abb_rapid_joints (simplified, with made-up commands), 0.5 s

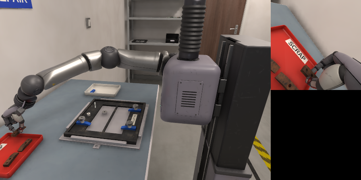R joints 100 -4 65 51 83 54 -121, 646 107 54, -1 0 -100, 100 8 -1, 5, tips 12 26 104, 13 50 105, 6 38 52, -9 35 47. Torso joints 706. Base. Camera 124 589 458, 15 -91 -40, -99 -16 0
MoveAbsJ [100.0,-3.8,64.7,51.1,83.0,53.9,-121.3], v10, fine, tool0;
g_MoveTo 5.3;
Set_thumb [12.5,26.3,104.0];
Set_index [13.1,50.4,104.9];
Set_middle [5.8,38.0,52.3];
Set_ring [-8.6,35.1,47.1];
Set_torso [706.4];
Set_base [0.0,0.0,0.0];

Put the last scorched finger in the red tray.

MoveAbsJ [95.4,-8.7,67.2,39.4,86.1,50.7,-134.9], v100, fine, tool0;
g_MoveTo 0.0;
Set_thumb [13.8,35.0,101.3];
Set_index [15.1,42.3,102.4];
Set_middle [5.8,38.0,52.2];
Set_ring [-8.5,35.2,47.0];
